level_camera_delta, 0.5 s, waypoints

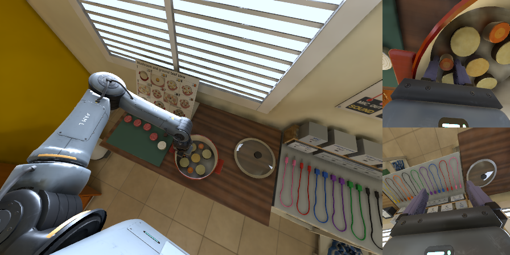R 552 362 -75, 0 100 0, -88 0 48, 94. L -42 749 198, 0 100 0, 91 0 -42, 37. Base. Head 29 64. Camera 1558, 0 90 44, 100 0 0

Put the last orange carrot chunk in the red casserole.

R500500500 L500485500500500500499 B500500500
